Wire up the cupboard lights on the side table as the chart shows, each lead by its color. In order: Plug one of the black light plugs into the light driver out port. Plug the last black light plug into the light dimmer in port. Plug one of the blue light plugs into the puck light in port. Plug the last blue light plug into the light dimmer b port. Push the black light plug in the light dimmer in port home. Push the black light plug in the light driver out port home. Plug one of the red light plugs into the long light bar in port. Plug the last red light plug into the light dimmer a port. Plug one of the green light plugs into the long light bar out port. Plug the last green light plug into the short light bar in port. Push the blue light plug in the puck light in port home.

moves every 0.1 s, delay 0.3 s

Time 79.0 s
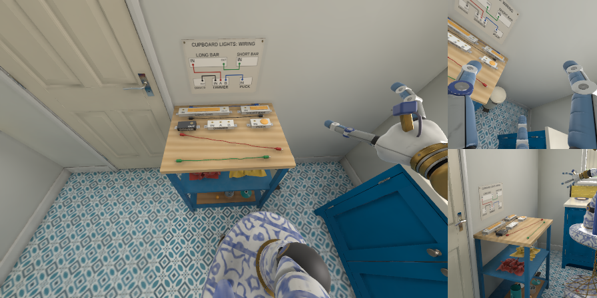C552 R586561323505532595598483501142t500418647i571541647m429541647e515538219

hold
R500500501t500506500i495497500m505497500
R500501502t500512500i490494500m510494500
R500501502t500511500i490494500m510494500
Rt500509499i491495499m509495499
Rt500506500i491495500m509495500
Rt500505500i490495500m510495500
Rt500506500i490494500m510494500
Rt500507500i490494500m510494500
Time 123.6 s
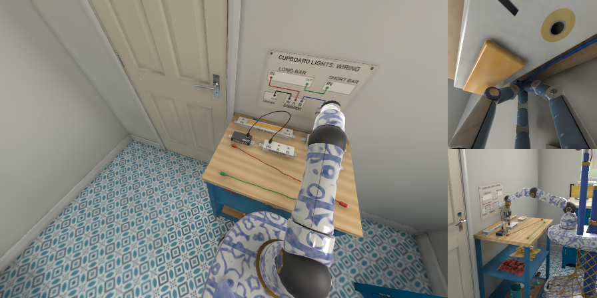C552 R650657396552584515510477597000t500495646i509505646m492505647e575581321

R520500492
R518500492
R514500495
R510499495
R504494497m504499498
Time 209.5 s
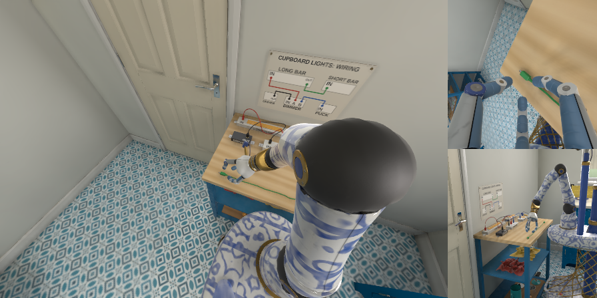C552 R504648334442579522573562471039t500473646i524514647m476514647e530532275

R491510505502499503500t500502499i498499499m503498499
R493510504502500503500t500505499i494497498m506497498
R495509503501500502500t500506498i492495497m508495497
R497509501t500498501i502501501m497502501
R499508500i505503503
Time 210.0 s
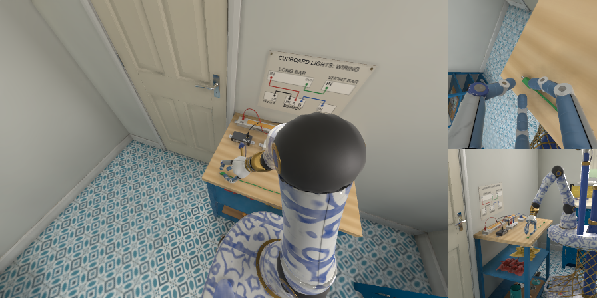C552 R499653336439575523571566474024t500479645i517510645m484509645e525536282

R501507500m493504503
R501506500
R500505500i501501500
R500504500t500502500i497498499m502499500
R500503500t500504500i495497500m504498500
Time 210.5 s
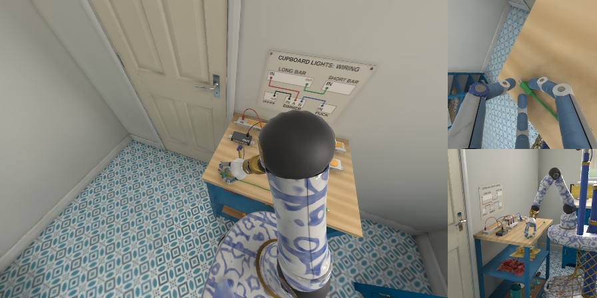C552 R498657337438575523570567474027t500478646i519511647m482511646e522539286

R500503500i496498500m504498500
R500503500t500504500i496499500m504499500
R499504500t500504500i496499500m504499500
Rt500504501i496499501m504500501
R499503500t500504500i501503501m499503501
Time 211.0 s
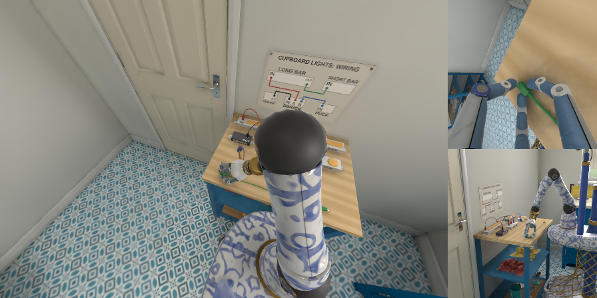C552 R498659337437574523570567474019t500481646i515507646m485507646e522540287

Rt500505500
Rt500505500
Rt500501499i498502500m501502500
Rt500504497i493499498m506499498
Rt500507495i488496495m511496495
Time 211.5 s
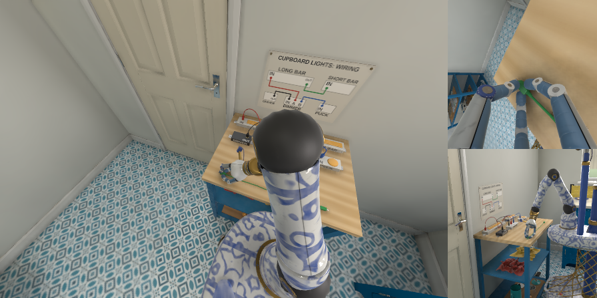C552 R498660337437574523570567474012t500487647i513504646m487505645e521540288

R500502500t500509495i487496494m512496494
R500500500t500507497
R501494500
R501486501
R505476504t500504498m512496494
R510469507501499499500i487496494m513496494
R519464513505495496500e518485475
R526463517510491493500m513497494
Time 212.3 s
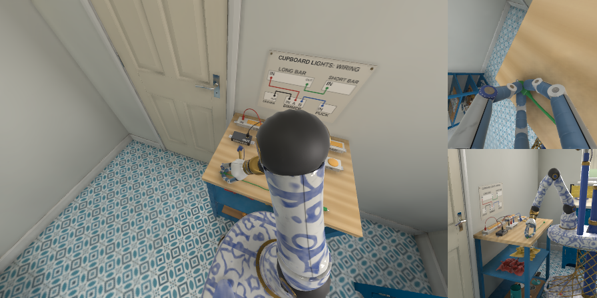C552 R498656337437574523570567474007t500491644i512504645m488504645e525537283

R530467521515487490500t500503499
R532472523517485488500i487496493
R533476524517483487500
R534480523517483487500i486497493
R534483523517483486500m514497494
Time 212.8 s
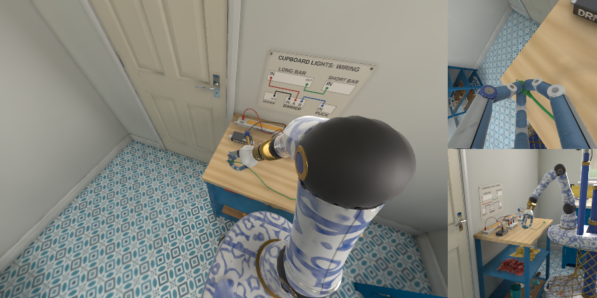C552 R510638346442577528579561496007t500491645i512504646m488505645e534531273

R533485523517483485500
R534487524517483485500t500502499m514497493
R534489524516483485500
R534491524516483484500m514498493
R533491524515483483500i486497493e499504513
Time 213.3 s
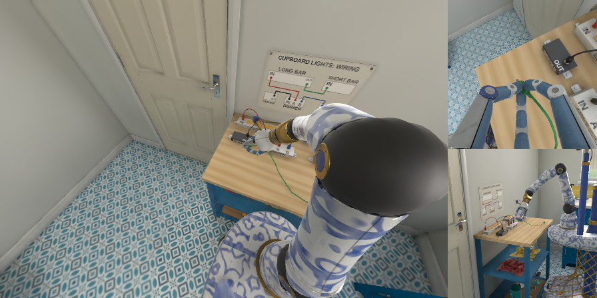C552 R528629358452580535586535538007t500492645i512505646m488505646e537531274

R534493524515482483500e498506515
R533495524514482483500
R534496524514482482500i486498493
R534497524514482482500t500501499
R534499524513482481500
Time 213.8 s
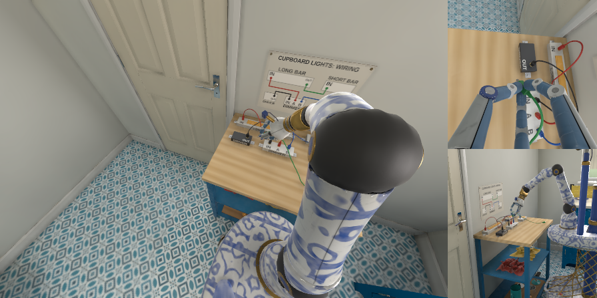C552 R546624371463582543573497569007t500492645i512505646m488505645e537534281

R534501524512483481500m514499493
R534502524512483480500
R534505524511482480500t500501500
R534508524511482480500
R534511524510483480500e510514522
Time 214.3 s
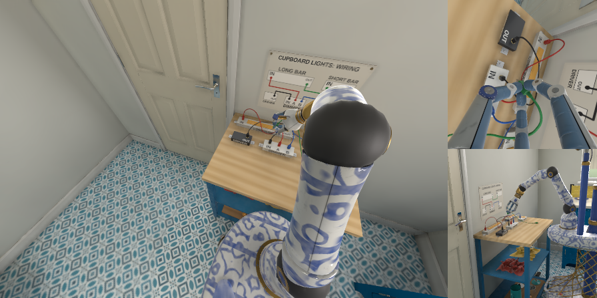C552 R564624384474582551540461583007t500491644i512505646m488505645e541538291

R533516523510484480500t500506497i488495494m512495494e511516523
R533522523509485481500
R528528519506490487500
R522532515503495493500
R512530509
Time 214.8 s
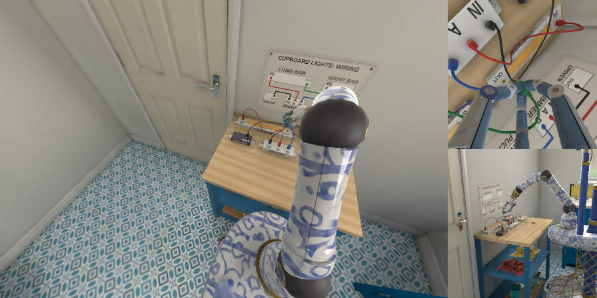C552 R582630397485579559495440580006t500492644i512505646m488505645e547547303

R506524504
R501513501
hold
hold
hold
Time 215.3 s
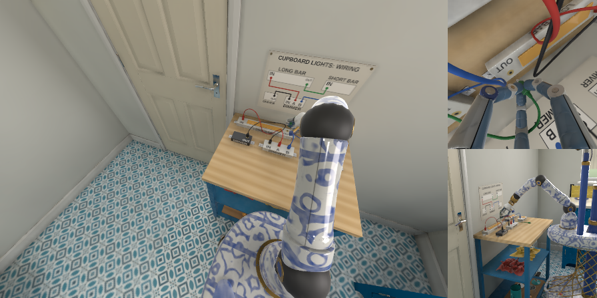C552 R590644403487578561484438577006t500493644i512505646m488505645e553554310

hold
R501502500501500500500
R501504499503500500500
R502505499503500500500
R501504499503500501500
R501504500503500501500
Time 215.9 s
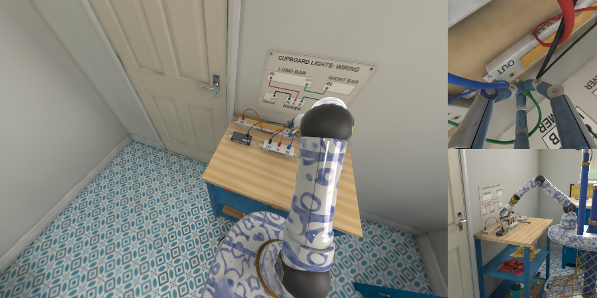C552 R590645403488578562484437576006t500493644i512505646m488505645e554554310

R501505500503500500500
R501505499
R500505499
R500504500
R500504501
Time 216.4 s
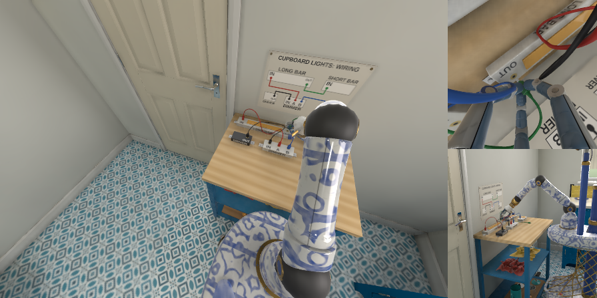C552 R590648403487574566485433573006t500493644i512505646m488505645e556555310

R500504501
R499504500
R500504500
R500504501
R500504501
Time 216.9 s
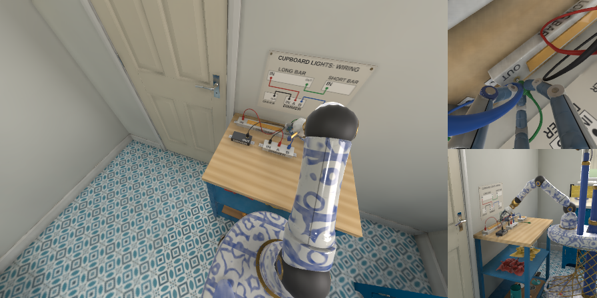C552 R591650403487574566485433572006t500493644i512505646m488505645e556555311

hold
hold
Rt500508496i482491489m518491490
Rt500512493i476488484m524488485
R500503501499500501500t500513492i476488483m524488484
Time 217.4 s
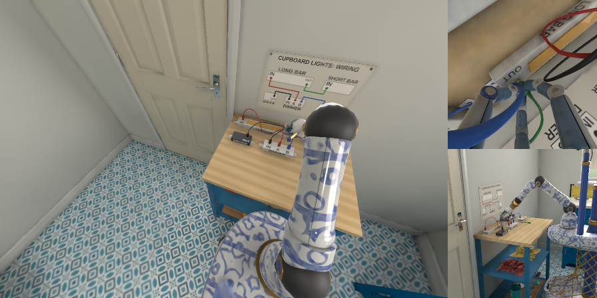C552 R591651403487574566485433572005t500494643i512505646m488505645e556556311

hold
R499504502i476488483
R499506502
R499508503e498506505
R499510503
R499511503
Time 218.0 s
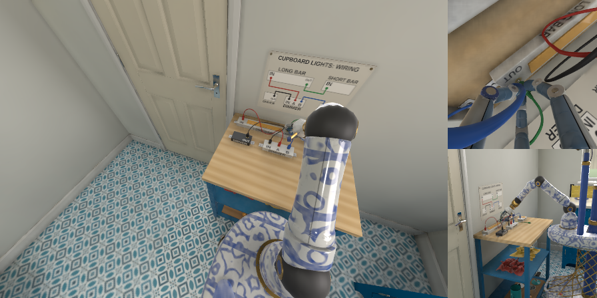C552 R591651403487574566485433573004t500495643i511505645m488505645e557556311

R499512503
R499510503
R499509503
hold
hold
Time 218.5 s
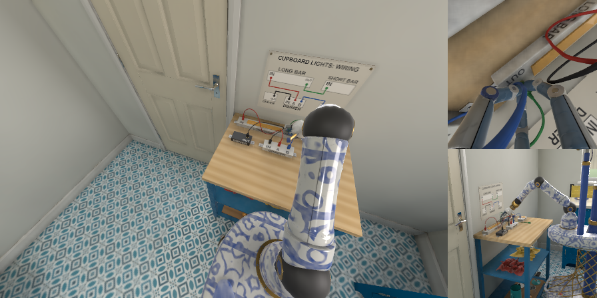C552 R591653403487574566485433573003t500496642i511505645m488505645e556557313

R500504502t500508495i478488486m521489486
R500500500t500497500i490495493m510495493
R500500500t500485504i503503500m497503500
R500499499t500482504i508506501m492507501
R501491496t500482505i509507502m492508502
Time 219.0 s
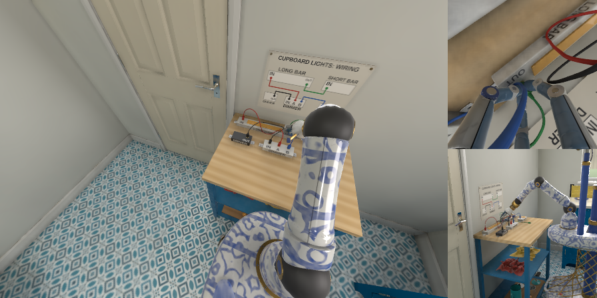C552 R591652402487574566485433573004t500496642i511505646m488505645e556557312

R502482492t500484504m493506502
R502472486t500488503i503502501m497502501
R503463481499500500500t500491501i502501500m498501500
R503456475496500499500t500494500i504502500m496502500
R503454470491500499500t500500499e485476474
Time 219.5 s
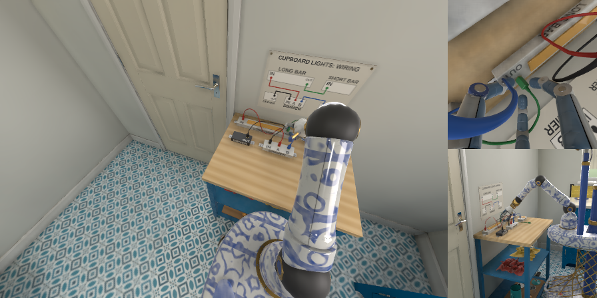C552 R591646399487574566485433573034t500473648i520512647m480512647e555552307

R503458467485499498500t500503499m497501500e482482480
R503464466478500497500t500504499e482491489
R503472467474500496500e484499499
R503479469472501495500
R503485471471501495500
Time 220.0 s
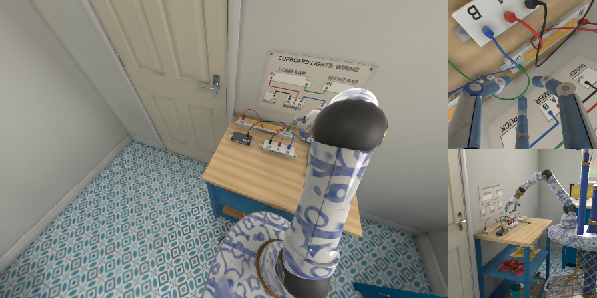C552 R593625384489586551483448584040t500471647i524514647m476514647e548542296

R503490472470501495500
R502496473470501495500
R501501475470501495500
R501505475470500495500
R501510476471500495500
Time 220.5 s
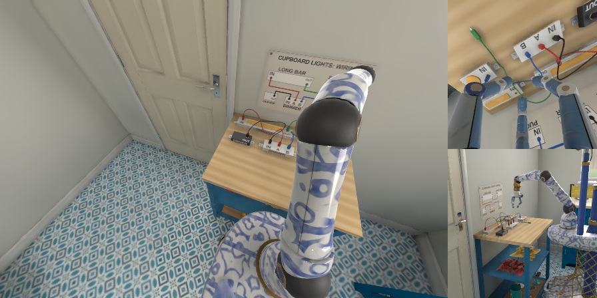C552 R594618367498600505481495598040t500472647i524514647m476514647e544546302

R501517476471501494500
R501523476471501494500e495536529
R501532477473500495500
R501538478475500496500
R501541481482500497500
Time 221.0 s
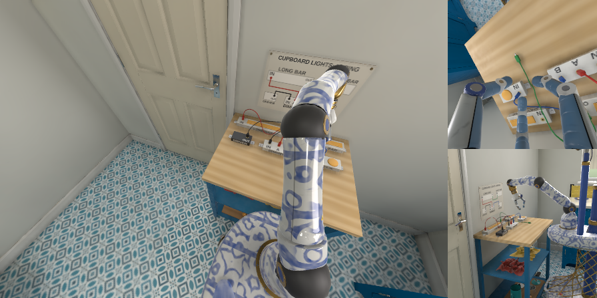C552 R596624353508589456485545588040t500472647i524514647m476514647e543561316

R502539486490500498500
R501531490496500499500
R501522494
R500512497
R500504500
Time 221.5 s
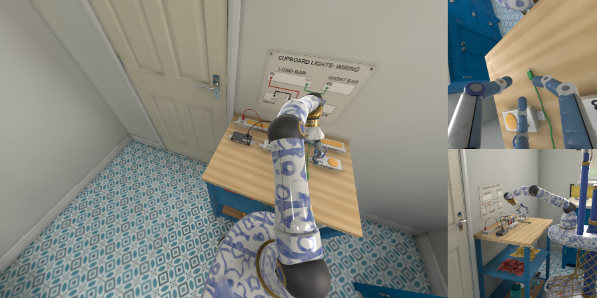C552 R596643344511574433487568573040t500472647i524514647m476514647e541574324

hold
R500500500
Rt500503500i497498500m503498500e497502501
R501502497501504500500t500505500i495498500m505497500
R502504495501508500500t500505500
R503507492502512500500t500503499i496498498m504498498
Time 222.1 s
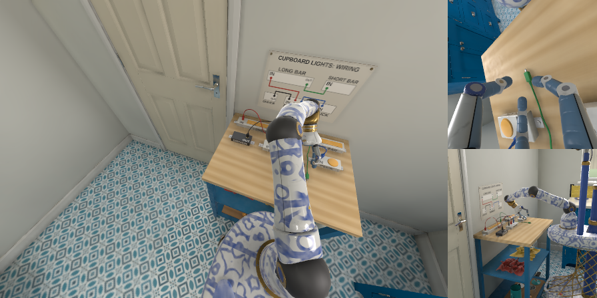C552 R597646343511574433487568573040t500472647i524514647m476514647e541576324

R503508492502515500500t500506498i492495497m508495497
R504509491501518500500t500501500i500499500m501500500
R504509492501519500500t500499501i502501501m498501501
R504510493500519500500
R503509493499518501500m498501501
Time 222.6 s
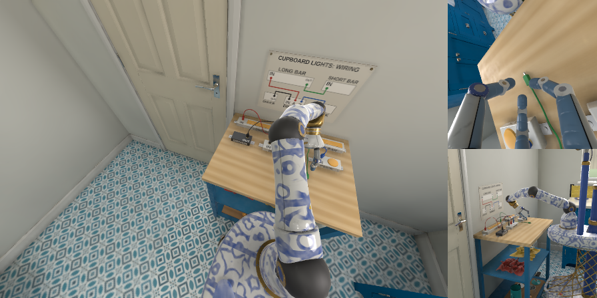C552 R597649340499575434502566575023t500480645i516509645m484509645e546577325

R503510494499513501500
R502510495499508500500
R501510497500504500500
R500509499e500506502
R500508499e498506502
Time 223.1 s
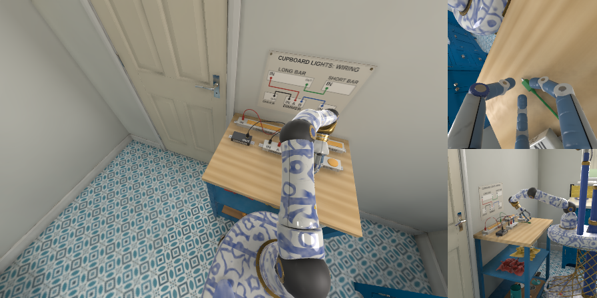C552 R598655336480574436523567571029t500478647i519511646m480511647e553581326

R500506500
R500504500
R500503500t500503500i498499500m503498500
R500504500t500505500i496498500m505498500
R500504500t500505500
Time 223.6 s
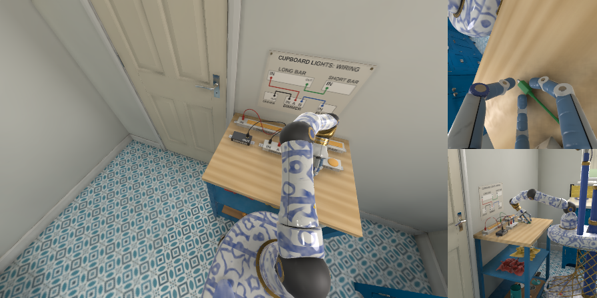C552 R599659336478574437524567570029t500478647i519511646m481511647e554583327

R500504499t500505500i496500501m505499500
R500504499t500505500i496500501m505500501
R500504499t500505500m504500501
R500504500t500505500i501504501m500503501
Rt500501499i499503500m502503500
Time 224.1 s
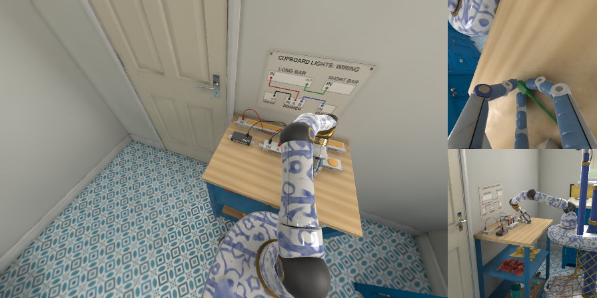C552 R599660336478575437524567570015t500484647i515506645m486505646e554583327

R499504499t500504498i494501499m506500498
Rt500508495i490498496m511498495
Rt500510495i487497495m513497494
Ri488498495
hold
R500502500
R500496500
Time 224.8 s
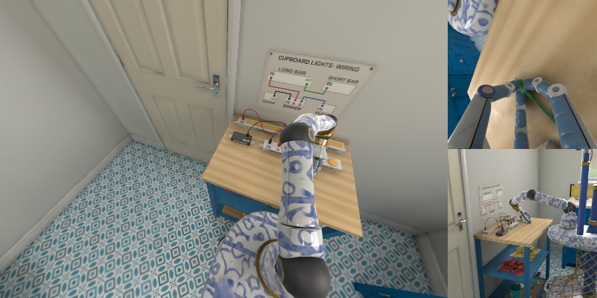C552 R599660336478574437524567570009t500487646i513503645m489503645e554584327

R501487501
R502476505t500505497i488497494m513496493
R504468510503500500500t500503499i487496494m514495493
R508465517510498500500t500502499i487496493
R512463522518497500500e503473487
R513467526524496500500m514496492
R514472528526495499500
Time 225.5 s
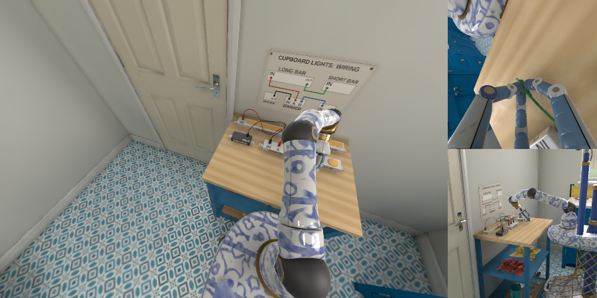C552 R600650339478577439524564573006t500492644i513504646m489504646e556577324

R515477529527495498500t500502499
R515481529528495498500i487497493m514497493
R514485530528495497500i486497493
R514488530528494496500m514498493
R514492530528494496500
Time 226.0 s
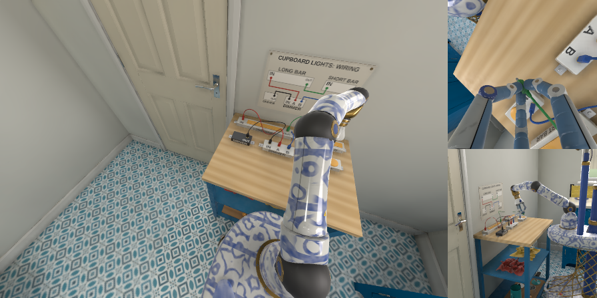C552 R607635355483595476518527595006t500491644i513504645m489503646e557562316

R515495530528494495500i487498493e501484486
R515499531528495494500
R514503531528495494500t500501500
R514508531528495493500i486497493
R515514529527495492500m515498493
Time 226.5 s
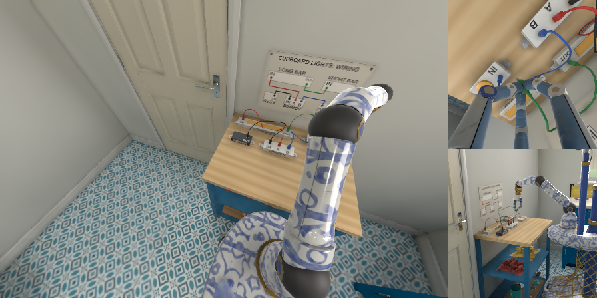C552 R614631372489597522508479597006t500492644i513504645m489504646e558553308

R513522525521497493500
R510528519513498496500i486498494
R506529513507499498500e510514510
R503523506i485498493
R500514502m515498492
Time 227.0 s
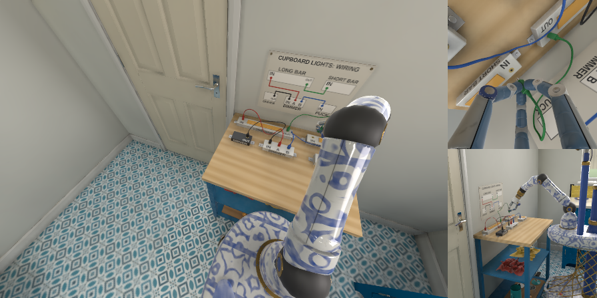C552 R622637388496580559496440580007t500492644i513505645m489504646e566554306

hold
Rt500500501
Rm516498492
hold
R500502500501500499500
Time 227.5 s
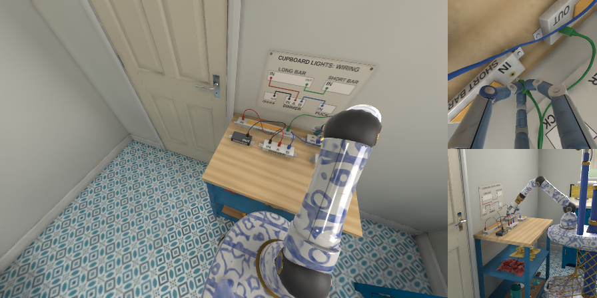C552 R623645390496578563495437578007t500492644i513505645m489504646e567557309

R500503499502500498500
R500504499503500497500
R500504499503500497500
R500505499503500498500
R501504500503500498500
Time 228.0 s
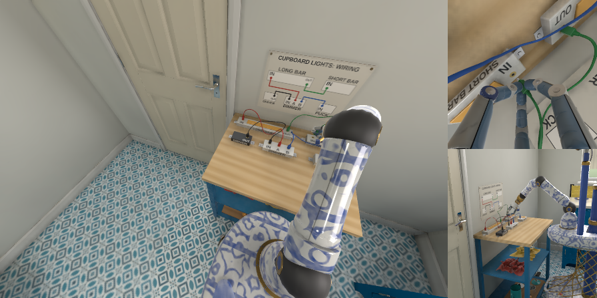C552 R623646390497577564494436577007t500492645i513505645m489504646e568556308

R500504500
R499504500
R500504500
R501504500t500499500
R500504500
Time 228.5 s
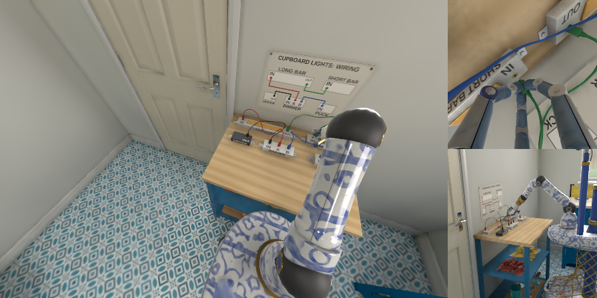C552 R623648390500574567492433574007t500492645i513505645m489504646e568556308

R500504500
R500504500
R500505501
hold
hold
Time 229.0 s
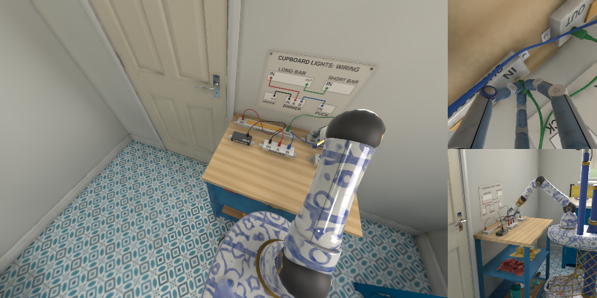C552 R623650390500574567492433574007t500491645i513505645m489505646e569557308

hold
Rt500505497i477493486m523493486
Rt500510494i472490481m528490480
hold
R500502501t500507496i472490481m529490480
R500503501500500501500i473491482m527491481
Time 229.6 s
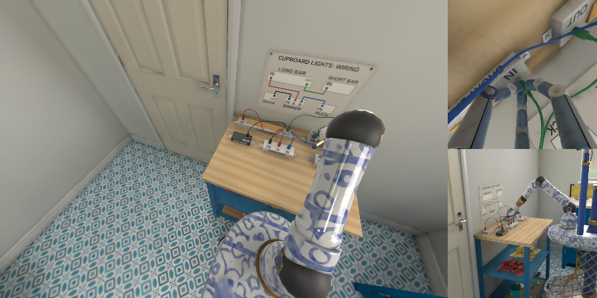C552 R623650390500574568492433573006t500492644i512506645m489505646e569557308

R500506502t500506497
R500508502m528491481
R500509502
R500510502t500505498
R500512503499500500500m528491481
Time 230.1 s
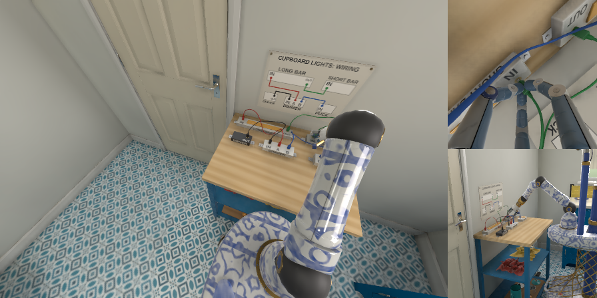C552 R623651391500574568492432573005t500494643i512506645m489505645e570558309

R500511503
Rt500511493i477487485m523487484
hold
hold
R500504501t500505497i488493494m513493493
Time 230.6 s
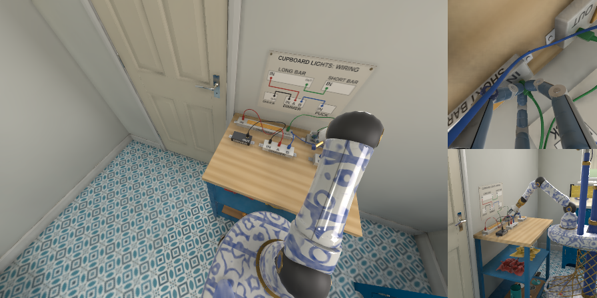C552 R624652391500573568492432573005t500495643i512506645m490505645e570559310

R500500500t500500501i499500500m501500500
R500500500t500498500i500501500m500501500
R500500499t500498500i501501499m499501499
R500495495t500497500i501501499m499501499
R500489489t500497500i502501499m499502499
R500482481t500491502i505503501m496504500
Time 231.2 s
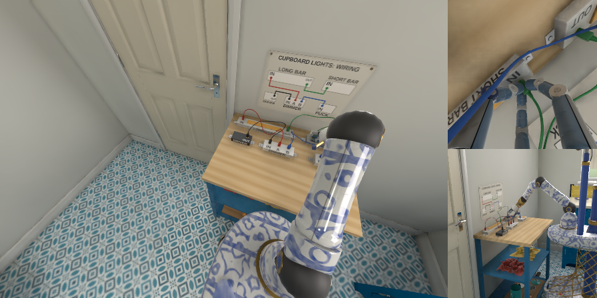C552 R623652390500574567492433574008t500494643i514507646m488506646e570558309

R501478475t500490503m496503501
R502476468t500491502i502502501
R503475463499499501500t500495502i500501501m498501501
R504477459t500497501e495481477
R506480457498498501500
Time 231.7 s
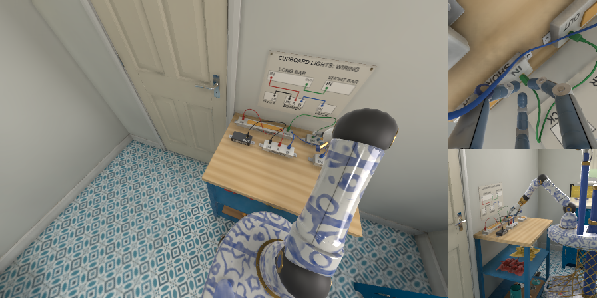C552 R624644381500574567492433574021t500484645i518510646m484509646e568549301

R506485456497498502500
R505490454496498502500
R502501456496497502500
R498511461496496503500
R494521477496497503500
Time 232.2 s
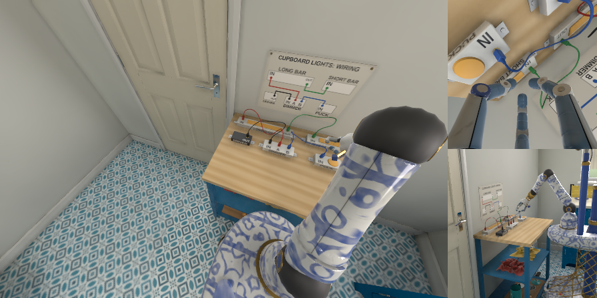C552 R626634360498576565492435575025t500480646i518510647m483510646e567540289

R489525494497498502500
R488521505
R491515507499499500500
R495507505
hold
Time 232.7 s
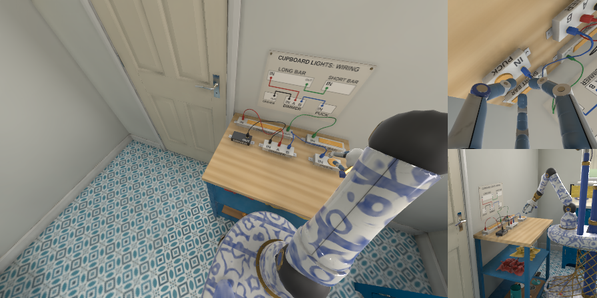C552 R623642347492579561490438578025t500480646i518510647m483510646e569541288

R500500500
hold
R500501501
R500502505
R500505510e499505510
R500507514
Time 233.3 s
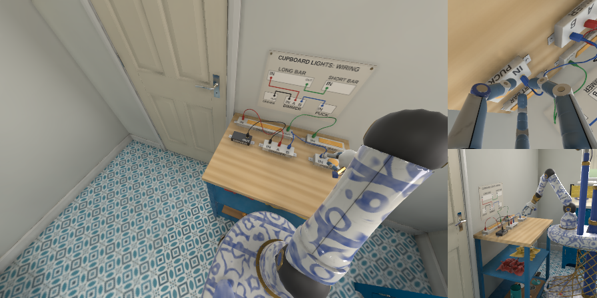C552 R622645349492579561490439578025t500480646i518510647m483510646e569542289

R500508515m501500500
R500508514i499499500m501500500
R500507512t500502500i498499500m501499500
R499506508t500503499i496498498m504498498
R500504504t500501500i499499500m500499500
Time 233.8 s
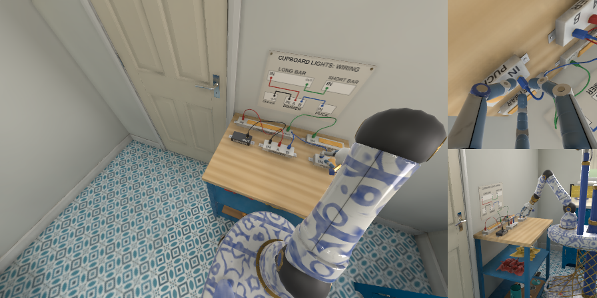C552 R622648355492579560490439579025t500480646i518510647m483510646e570545295

hold
hold
hold
Rt500504500i496498500m504498500
hold
